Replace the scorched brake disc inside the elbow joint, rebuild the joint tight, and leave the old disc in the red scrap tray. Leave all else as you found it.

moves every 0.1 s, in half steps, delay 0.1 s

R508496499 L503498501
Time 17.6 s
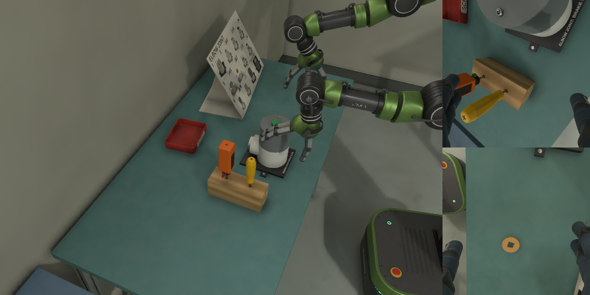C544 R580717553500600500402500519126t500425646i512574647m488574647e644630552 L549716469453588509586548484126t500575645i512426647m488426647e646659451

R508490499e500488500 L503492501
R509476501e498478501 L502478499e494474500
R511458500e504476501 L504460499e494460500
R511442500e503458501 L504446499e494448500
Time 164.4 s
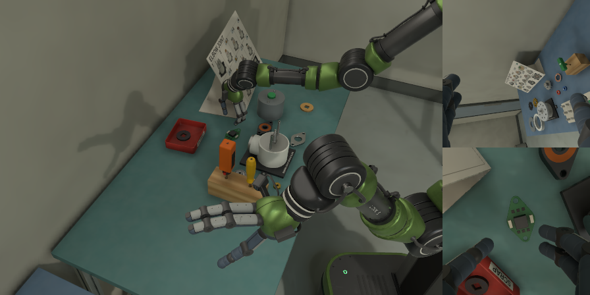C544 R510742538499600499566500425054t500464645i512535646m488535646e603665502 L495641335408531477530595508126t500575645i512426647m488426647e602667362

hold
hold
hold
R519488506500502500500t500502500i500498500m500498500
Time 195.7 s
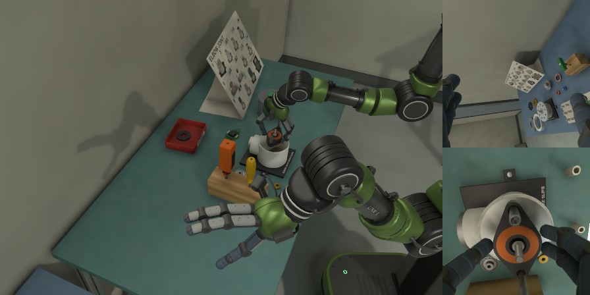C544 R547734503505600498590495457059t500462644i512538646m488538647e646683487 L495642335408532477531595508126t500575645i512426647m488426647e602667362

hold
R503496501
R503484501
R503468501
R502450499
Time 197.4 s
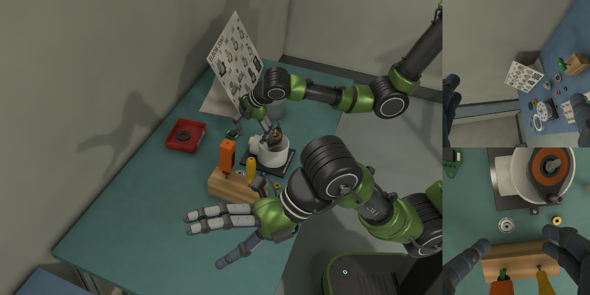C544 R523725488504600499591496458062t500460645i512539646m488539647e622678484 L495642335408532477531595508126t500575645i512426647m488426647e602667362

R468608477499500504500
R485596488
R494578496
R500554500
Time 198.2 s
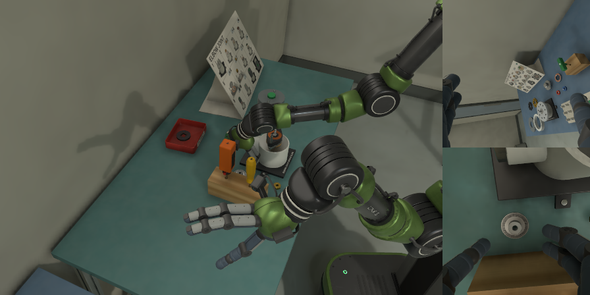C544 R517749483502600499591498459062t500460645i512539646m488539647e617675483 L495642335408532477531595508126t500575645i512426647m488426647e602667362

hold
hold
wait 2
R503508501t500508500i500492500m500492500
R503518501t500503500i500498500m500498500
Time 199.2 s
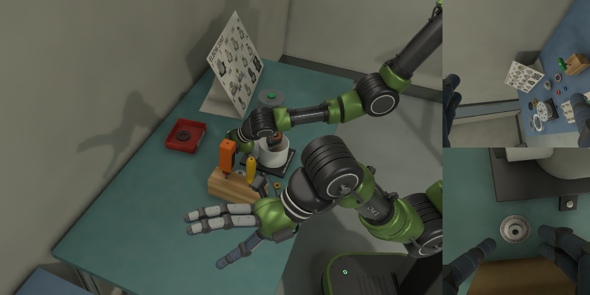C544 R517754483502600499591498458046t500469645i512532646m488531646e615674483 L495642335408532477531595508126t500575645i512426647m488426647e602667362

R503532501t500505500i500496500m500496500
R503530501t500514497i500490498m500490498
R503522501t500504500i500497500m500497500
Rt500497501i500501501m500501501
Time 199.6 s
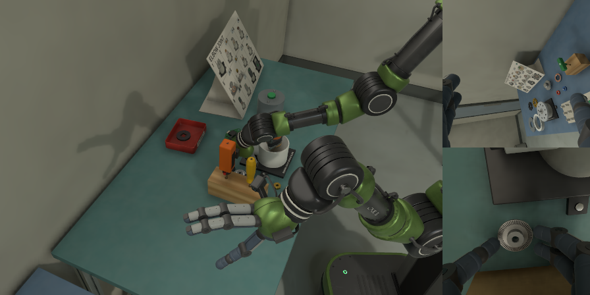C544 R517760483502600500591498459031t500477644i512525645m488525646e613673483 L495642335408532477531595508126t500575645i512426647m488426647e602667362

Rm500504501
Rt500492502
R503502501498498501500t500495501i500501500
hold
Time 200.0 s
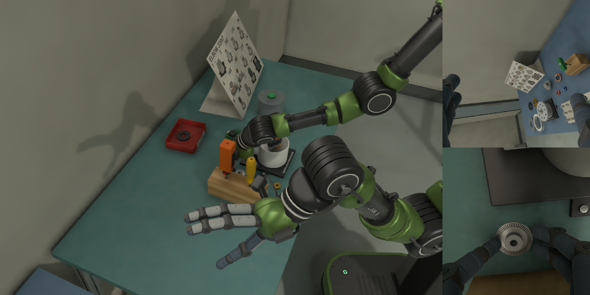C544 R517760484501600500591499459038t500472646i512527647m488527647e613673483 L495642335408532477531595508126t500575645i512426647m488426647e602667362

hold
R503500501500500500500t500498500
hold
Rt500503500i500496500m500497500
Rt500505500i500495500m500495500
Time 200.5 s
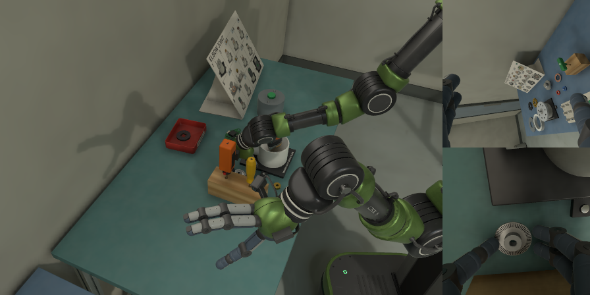C544 R517760484501600499591499459039t500471645i512527647m488527647e613674483 L495642335408532477531595508126t500575645i512426647m488426647e602667362

Ri500495500
Rt500505500i500495500m500495500
Rt500505500i500495500m500495500
Rt500505500i500499500m500499500
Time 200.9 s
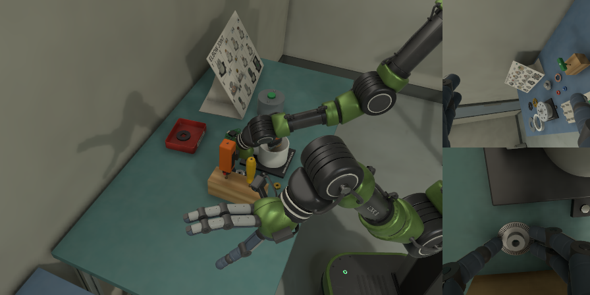C544 R517760484501600499591499459029t500476645i512522647m488523647e613674483 L495642335408532477531595508126t500575645i512426647m488426647e602667362

Rt500502500m500501500
Rt500507498i500493498m500494498
Rt500515494i500487496m500487496
Rt500522491i500481494m500482494
Ri500481493
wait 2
R503498501
R503492501
R503476501
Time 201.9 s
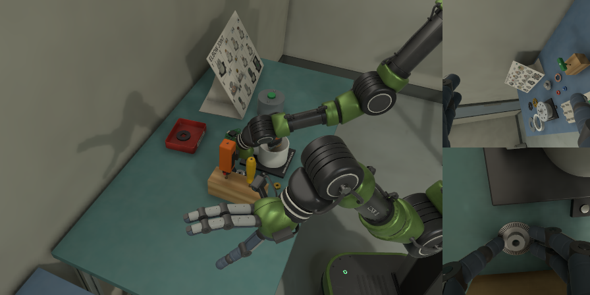C544 R517760484501600499591499459029t500477645i512523647m488523647e613674483 L495642335408532477531595508126t500575645i512426647m488426647e602667362

R503456501
R505428502
R508404505500502500500
R519386510
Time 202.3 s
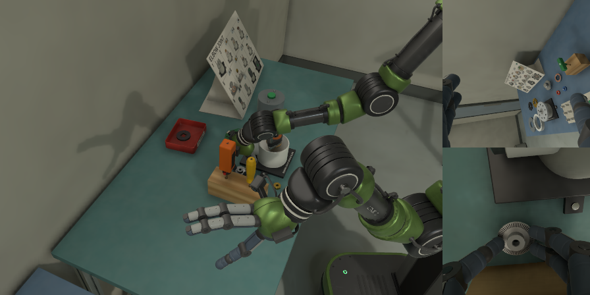C544 R517752484501600499591499459029t500477645i512523647m488523647e618676483 L495642335408532477531595508126t500575645i512426647m488426647e602667362

R527376516500502500500
R541376526500502500500
R555380535
R572394546499502498500
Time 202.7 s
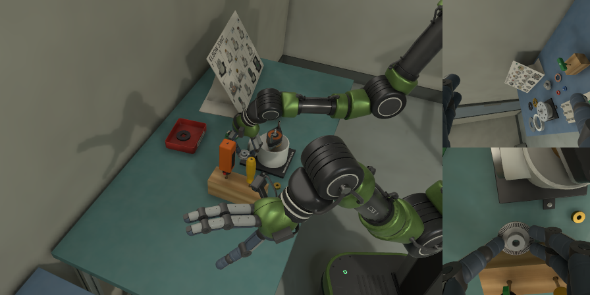C544 R522731487500600499591500458029t500477645i512523647m488523647e626679484 L495642335408532477531595508126t500575645i512426647m488426647e602667362

R588412555499502498500
R597440563499504498500
R600464566
R589492557
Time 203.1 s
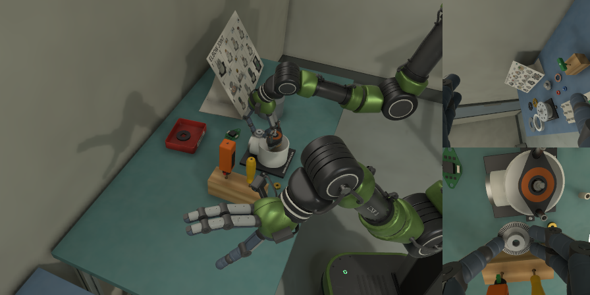C544 R536717496500600499590499456029t500477645i512523647m488523647e638682487 L495642335408532477531595508126t500575645i512426647m488426647e602667362

R569512543
R541522526
R519520512
R506512504
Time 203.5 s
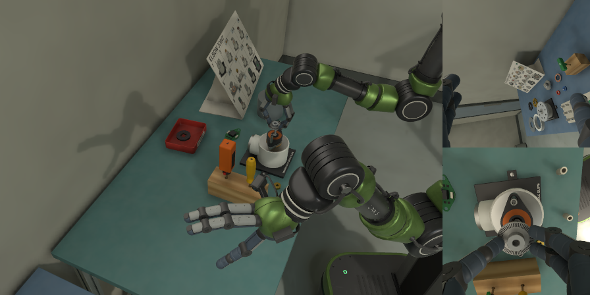C544 R547719503501600499590499456029t500477645i512523647m488523647e646683487 L495642335408532477531595508126t500575645i512426647m488426647e602666362

hold
hold
hold
hold
hold
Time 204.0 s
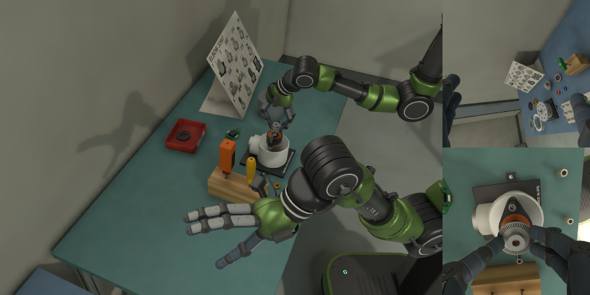C544 R547720503501600499590499456029t500477645i512523647m488523647e646683487 L495642335408532477531595508126t500575645i512426647m488426647e602667362

hold
R503500501
hold
R503500501
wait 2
R502506499
R501512497502502499500
R501518497
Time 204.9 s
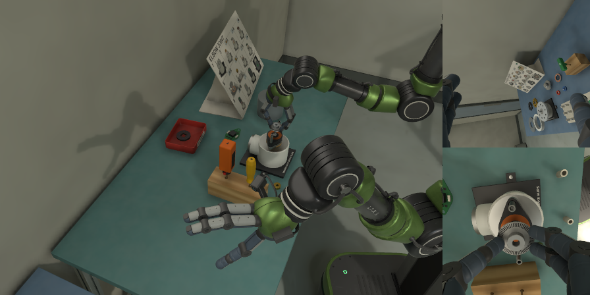C544 R547721503501600499590499456029t500477645i512523647m488523647e647684487 L495642335408532477531595508126t500575645i512426647m488426647e602667362

R502518499
R503516501
R503514501
hold
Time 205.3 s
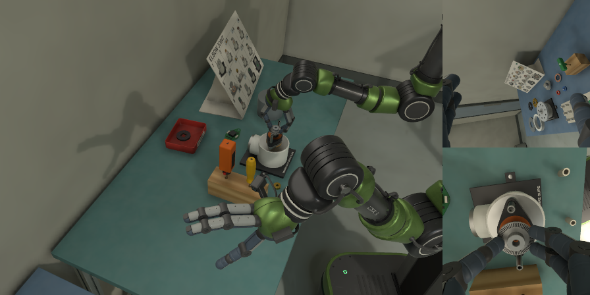C544 R547724503501600500589499455029t500477645i512523647m488523647e647684487 L495642335408532477531595508126t500575645i512426647m488426647e602667362

hold
R502500499
hold
hold
R503508501
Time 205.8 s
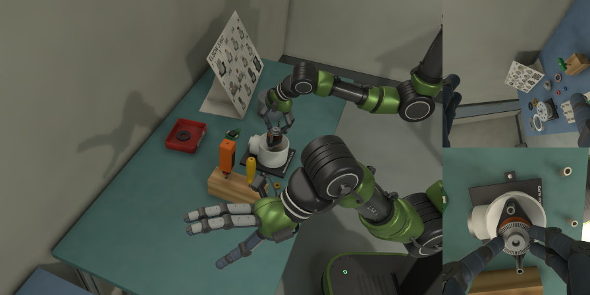C544 R547725503501600500589499455029t500477645i512523647m488523647e647684487 L495642335408532477531595508126t500575645i512426647m488426647e602667362

R503516501
R503522501
R501518502
R502512499
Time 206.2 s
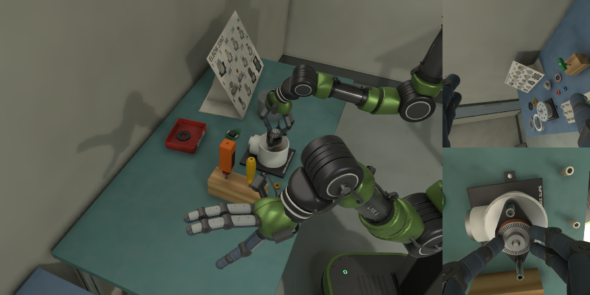C544 R547728503502600500589499455029t500477645i512523647m488523647e648684487 L495642335408532477531595508126t500575645i512426647m488426647e602667362

hold
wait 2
Rt500519492i500483494m500484494
Rt500508496i500493497m500493497
Rt500496499i500503499m500503499
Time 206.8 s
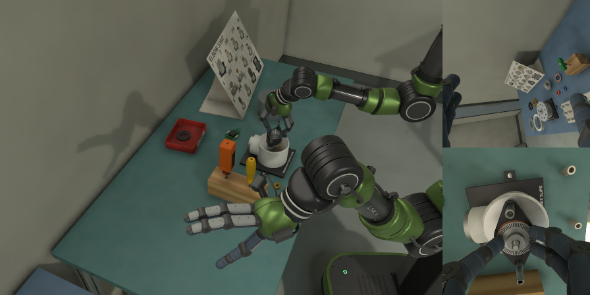C544 R547729503501600500589499455029t500477645i512523647m488523647e648684487 L495642335408532477531595508126t500575645i512426647m488426647e602667362

Rt500492501i500507500m500507500
Rt500491501i500508500m500508500
Rt500494501i500506500m500505500
Ri500502500m500502500
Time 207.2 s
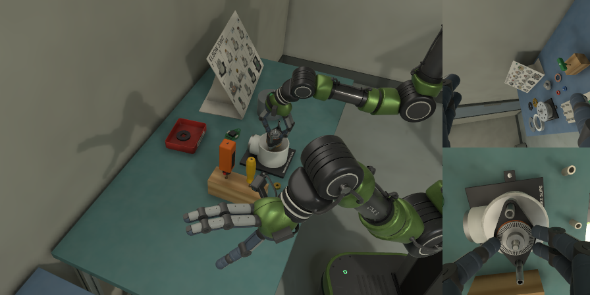C544 R547729503501600500589499455042t500470645i512529647m488529646e648684487 L495642335408532477531595508126t500575645i512426647m488426647e602667362

hold
R501490502
R501474502
R503452501
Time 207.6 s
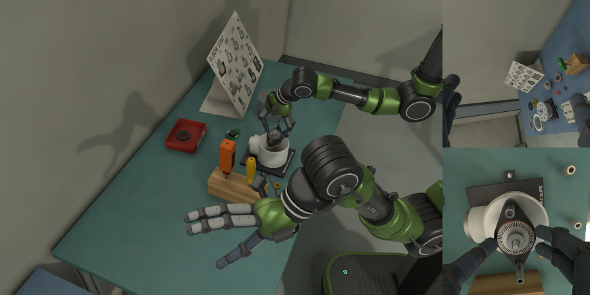C544 R547727503501600500589499455044t500469646i512530647m488530646e647684487 L495642335408532477531595508126t500575645i512426647m488426647e602667362

R503436501
R503434484
R504448452
R505474420499502498500
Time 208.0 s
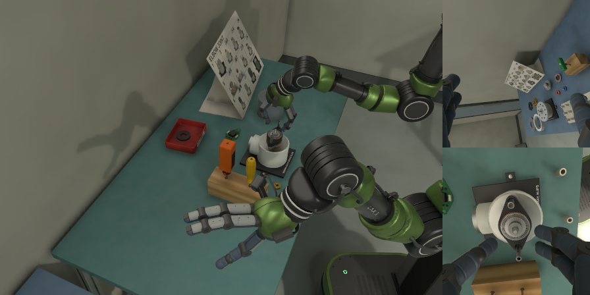C544 R547717500501600500589499455044t500469646i512530647m488530646e646683486 L495642335408532477531595508126t500575645i512426647m488426647e602667362

R506502398
R504528394
R506552398497502499500
R506572411497502499500
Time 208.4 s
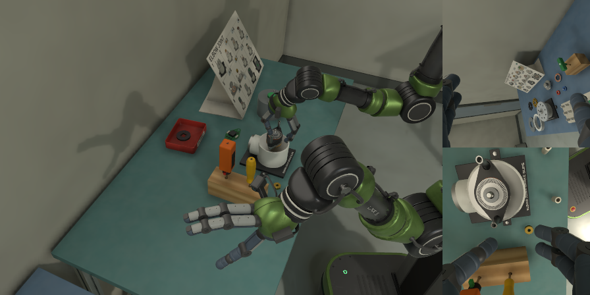C544 R548720482502600500589498454044t500469646i512530647m488530646e646683485 L495642335408532477531595508126t500575645i512426647m488426647e602667362

R505588426
R505598443497502499500
R505602460
R504594475498502501500
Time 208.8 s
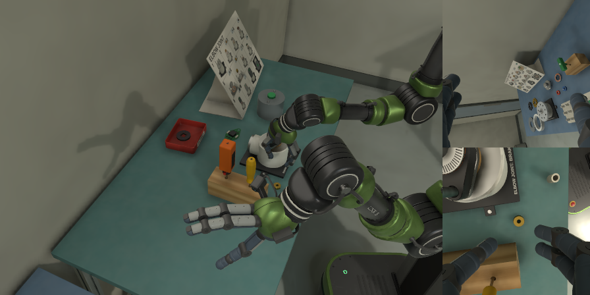C544 R548737471503600499588497453044t500469646i512530647m488530646e646683483 L495642335408532477531595508126t500575645i512426647m488426647e602667362

R502578489
R502558495
R502538499
R503520501
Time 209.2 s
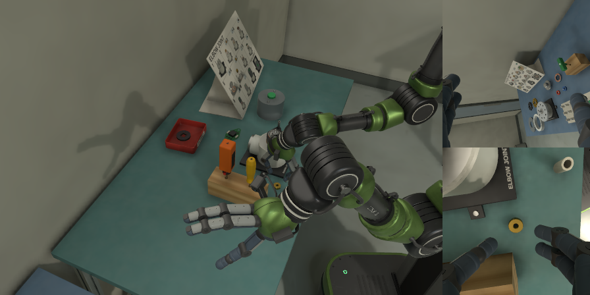C544 R548748469503600498588497453044t500469646i512530647m488530646e646683483 L495642335408532477531595508126t500575645i512426647m488426647e602667362

R501508502
hold
hold
hold
R503514501500502500500t500504500i500496500m500496500
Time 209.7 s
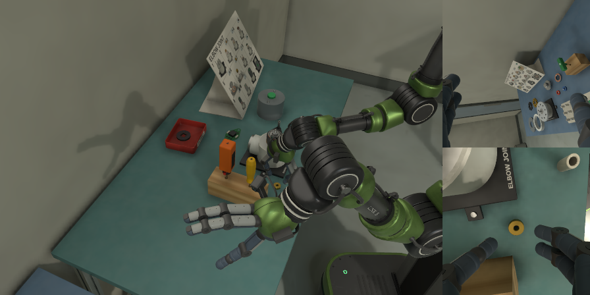C544 R548749469503600498588497453044t500469646i512530647m488530646e646683483 L495642335408532477531595508126t500575645i512426647m488426647e602667362

R503528501t500505500i500495500
R503542501t500505500i500495500m500495500
R503546501t500501500i500499500m500500501
R503544501t500504499i500497499m500497500
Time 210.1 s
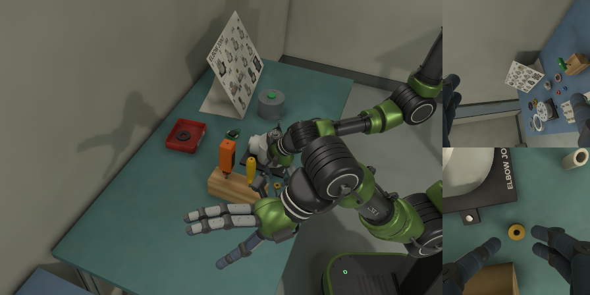C544 R548756470503600498588497452035t500474646i512525647m488526646e645683483 L495642335408532477531595508126t500575645i512426647m488426647e602667362

R503536501500500500500t500502500i500498500
R503522501t500504499i500497499
R503510501t500507498i500495499m500495499
Rt500499500i500500501m500499500
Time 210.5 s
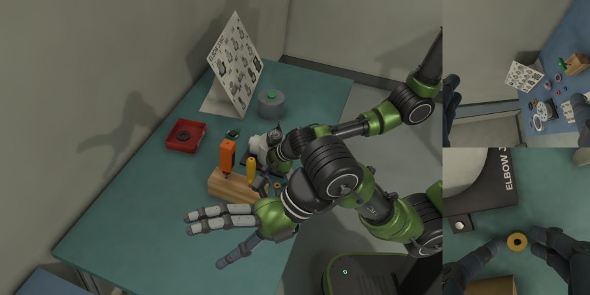C544 R548760470503600499588497452028t500478644i512522646m488523646e644683483 L495642335408532477531595508126t500575645i512426647m488426647e602667362

Ri500501501
hold
Rt500497501
Rt500503501i500495500m500496500
hold
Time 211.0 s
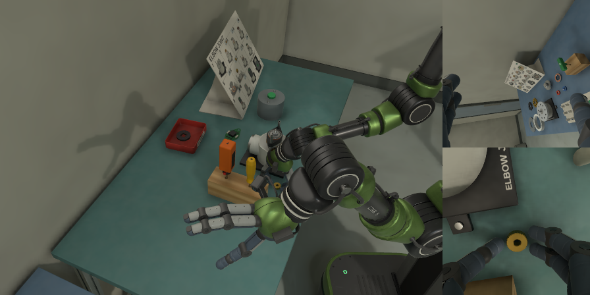C544 R548760470503600499588497452029t500477645i512523647m488523646e644683483 L495642335408532477531595508126t500575645i512426647m488426647e602667362

Rt500504501i500495500m500496500
Rt500505500i500495500m500496500
Rt500505500i500495500m500496500
Rt500506500i500494500m500496500
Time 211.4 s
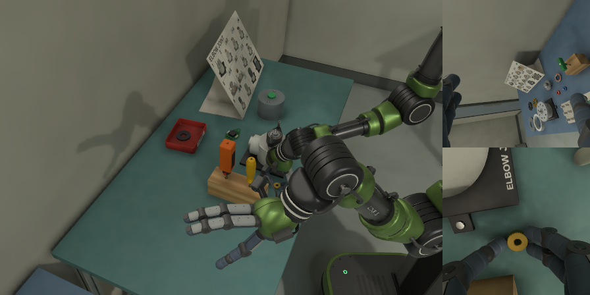C544 R548760470503600499588497452020t500480646i512517647m488518646e644683483 L495642335408532477531595508126t500575645i512426647m488426647e602667362

Rt500502499i500498499m500499500
Rt500506497i500495497m500496498
Rt500510495i500492496m500493497
Rt500511496m500492497
Rm500493498
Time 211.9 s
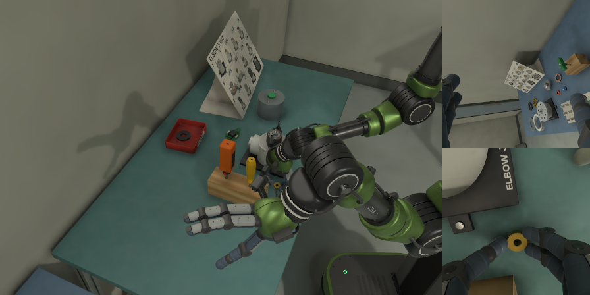C544 R548760470503600499588497452017t500482645i512516646m488517646e644683483 L495642335408532477531595508126t500575645i512426647m488426647e602667362

hold
hold
R503484501
R503464501
R501434502
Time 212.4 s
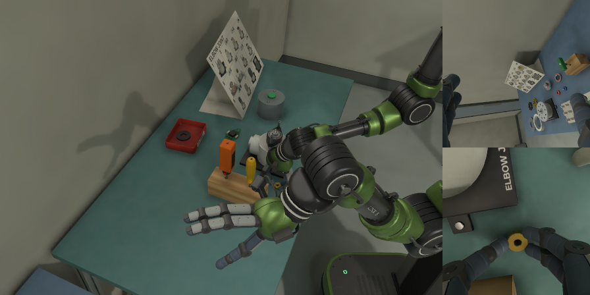C544 R548758470503600498588497452017t500483645i512516646m488517646e644683483 L495642335408532477531595508126t500575645i512426647m488426647e602667362

R500410506t500506498i500494498m500495498
R499390515
R501376525t500507498m500494498
R500372540t500508498i500493498m500493498
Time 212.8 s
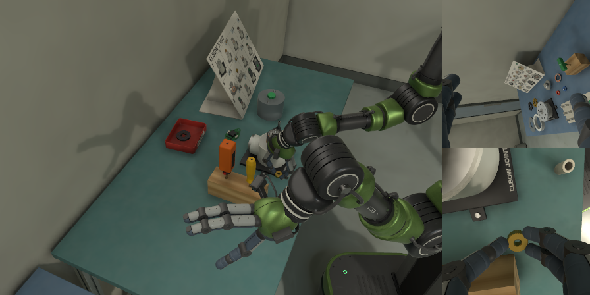C544 R548741472503600498588497452017t500482645i512516646m488517646e647683483 L495642335408532477531595508126t500575645i512426647m488426647e602667362

R501376555t500510497i500492498m500492498
R499390575m500492497
R497406592i500492497
R497432610t500509497i500491497
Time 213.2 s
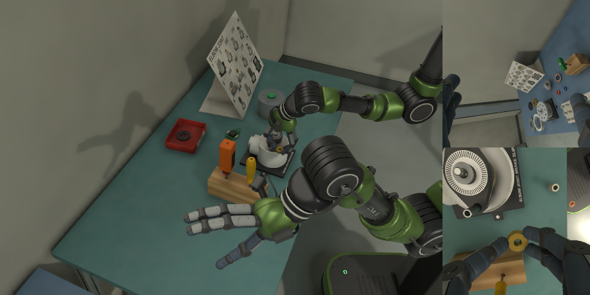C544 R548722483503600498588497452017t500483645i512516647m488517646e646683485 L495642335408532477531595508126t500575645i512426647m488426647e602667362

R497456616
R498488601
R500508577
R502520546
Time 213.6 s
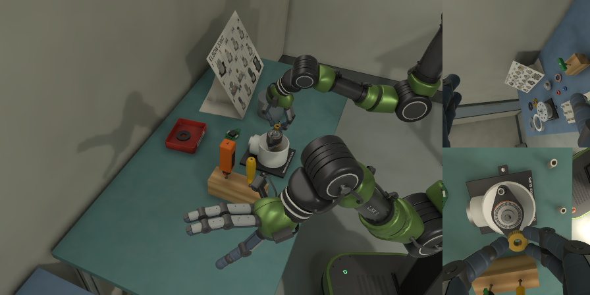C544 R547717501503600498588496452017t500483645i512516647m488517646e644683487 L495642335408532477531595508126t500575645i512426647m488426647e602667362

R504518522
R502512506
hold
hold
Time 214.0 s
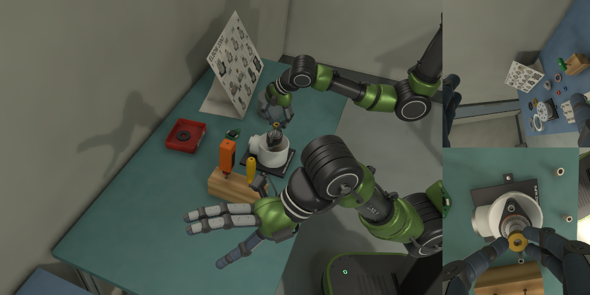C544 R547720503503600498588496452017t500483645i512516647m488517646e645683487 L495642335408532477531595508126t500575645i512426647m488426647e602667362

hold
hold
R503508501
R500516500497500499500
R500520500497498497500
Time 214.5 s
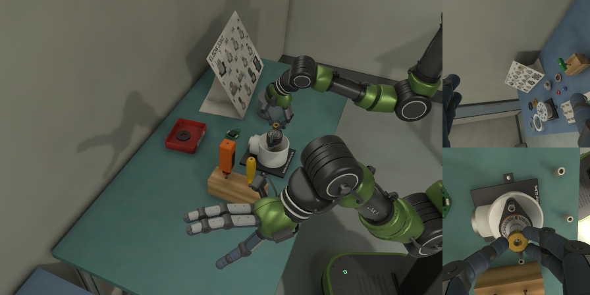C544 R547721503503600498588496452017t500483645i512516647m488517646e645683487 L495642335408532477531595508126t500575645i512426647m488426647e602667362

R500520500
R503518501
R503516501
R503510501
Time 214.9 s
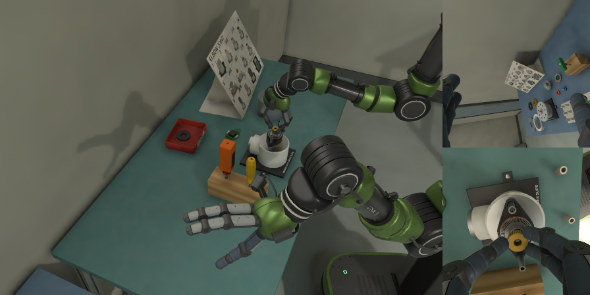C544 R547725503505600497588495453017t500483645i512516647m488517646e644683487 L495642335408532477531595508126t500575645i512426647m488426647e602667362

hold
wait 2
R502500499t500507498i500494498m500494498
R504502499500498500500t500502499i500498499m500498499
R504502499501496502500t500499500i500501500m500501500
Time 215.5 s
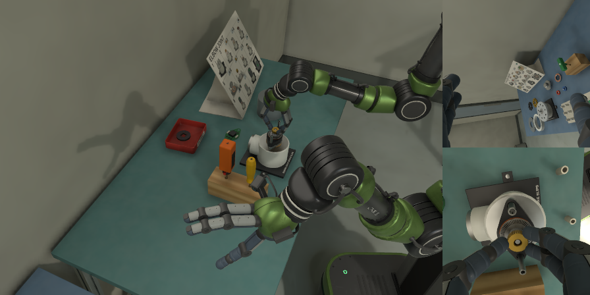C544 R547725503505600497588495453018t500482645i512516647m488517646e645683487 L495642335408532477531595508126t500575645i512426647m488426647e602667362

R506502498501494502500t500498500i500502500m500502500
R507504495501494504500t500497500i500503500m500504500
R509504495502492506500t500496500i500505500m500505500
R510504492504488505500t500488500i500513500m500512500
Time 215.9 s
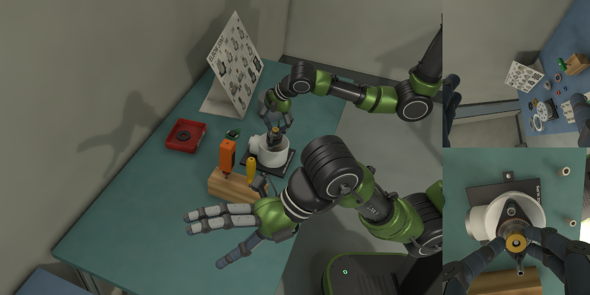C544 R547726503503600498590497456025t500478645i512519647m488521646e647684487 L495642335408532477531595508126t500575645i512426647m488426647e602667362

R514504493504486505500t500484500i500514500m500512501
R520502491
R527500492501496504500t500495500m500505500
R529500502t500501500
